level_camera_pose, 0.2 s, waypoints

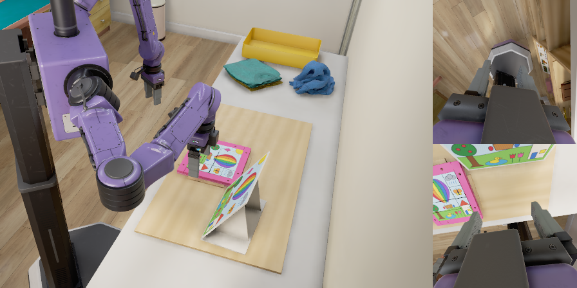R 7 793 922, 0 100 0, -29 0 -96, 94. L -188 914 1433, 0 100 0, 62 0 -78, 51. Base. Camera 1781, 4 62 78, 100 -7 0
R502698481500600500471500404094 L453728608500600500562500422051 B500500500

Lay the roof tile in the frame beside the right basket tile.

done
